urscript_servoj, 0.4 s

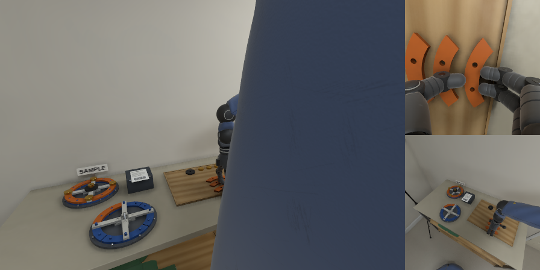R joints 101 42 -130 111 -57 -3 -15, 677 -284 12, 0 0 -100, -98 18 0, 22, tips 0 -23 158, 15 22 160, -15 21 160. Torso joints 821. Base. Camera 64 229 491, 82 -51 -26, -53 -85 -1
servoj([1.7678, 0.7385, -2.2680, 1.9311, -0.9978, -0.0532, -0.2632])
rq_move(219)
set_thumb([0.000, -0.023, 0.158])
set_index([0.015, 0.022, 0.160])
set_middle([-0.015, 0.021, 0.160])
set_torso([0.821])
set_base([0.000, 0.000, 0.0000])

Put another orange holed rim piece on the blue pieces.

servoj([1.7651, 0.7653, -2.1893, 1.9508, -1.0768, -0.0421, -0.2407])
rq_move(244)
set_thumb([0.000, -0.018, 0.156])
set_index([0.015, 0.017, 0.158])
set_middle([-0.015, 0.017, 0.159])
set_base([0.000, 0.000, 0.0003])
